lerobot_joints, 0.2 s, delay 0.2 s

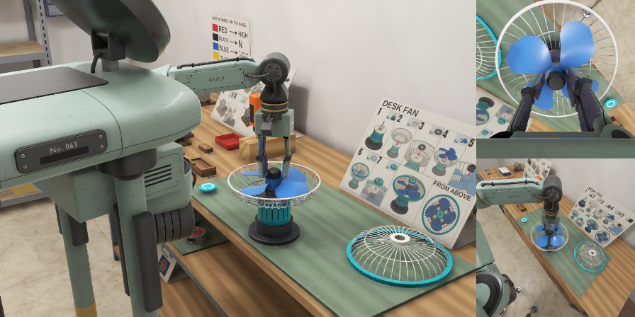R joints -76 113 66 119 -122 -98 -83, 587 56 188, 0 0 -100, -55 84 0, 43. Torso joints 591. Base. Camera -253 -829 704, 59 72 -37, 77 -64 -2
{"j1.pos": -76.0, "j2.pos": 113.0, "j3.pos": 65.9, "j4.pos": 118.6, "j5.pos": -121.9, "j6.pos": -98.0, "j7.pos": -83.1, "grip.pos": 36, "t1.pos": 590.9, "forward.pos": 0.0, "left.pos": 0.0, "turn_left.pos": 0.0}

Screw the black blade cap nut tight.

{"j1.pos": -76.5, "j2.pos": 114.5, "j3.pos": 66.5, "j4.pos": 118.5, "j5.pos": -122.7, "j6.pos": -96.9, "j7.pos": -103.5, "grip.pos": 36, "t1.pos": 590.8, "forward.pos": 0.0, "left.pos": 0.2, "turn_left.pos": 0.0}
